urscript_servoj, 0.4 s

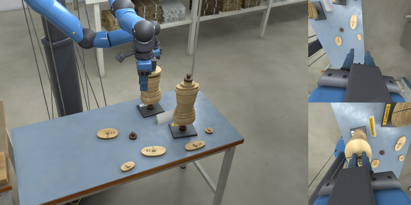R joints -54 35 69 0 -104 -15, 404 236 285, 0 0 -100, 94 -35 0, 17. L joints -26 69 36 0 -105 79, 680 -77 467, 0 0 -100, 80 -60 0, 34. Torso joints 821. Base. Camera 1420 -757 1166, -56 56 -62, 69 72 3
servoj([-0.9498, 0.6096, 1.2032, -0.0015, -1.8112, -0.2680]) # right
rq_move(209) # right
servoj([-0.4543, 1.1958, 0.6309, -0.0009, -1.8262, 1.3846]) # left
rq_move(163) # left
set_torso([0.821])
set_base([0.000, 0.000, 0.0000])

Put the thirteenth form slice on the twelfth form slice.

servoj([-0.9478, 0.6089, 1.2061, -0.0017, -1.8133, -0.2699]) # right
rq_move(255) # right
servoj([-0.4541, 1.1949, 0.6329, -0.0007, -1.8272, 1.3845]) # left
set_base([0.000, 0.000, -0.0002])
